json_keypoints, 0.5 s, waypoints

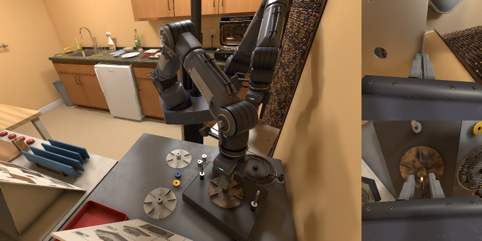R 605 -105 104, 0 0 -100, -61 80 0, 28. L 414 88 171, 0 0 -100, -62 79 0, 3. Base. Camera 884 -286 539, -82 15 -56, 22 97 -6
{"right": {"points": [605.4, -104.9, 223.7, 619.9, -124.6, 103.8, 590.7, -86.3, 103.6]}, "left": {"points": [414.1, 87.4, 290.8, 406.7, 96.7, 170.9, 420.6, 78.9, 170.8]}, "base": [0.0, 0.0, 0.000]}

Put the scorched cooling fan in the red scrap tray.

{"right": {"points": [604.4, -105.2, 192.3, 619.2, -124.8, 72.4, 590.0, -86.5, 72.2]}, "left": {"points": [413.2, 87.6, 292.2, 407.1, 95.4, 172.2, 419.5, 79.5, 172.2]}, "base": [0.1, 0.0, 0.000]}
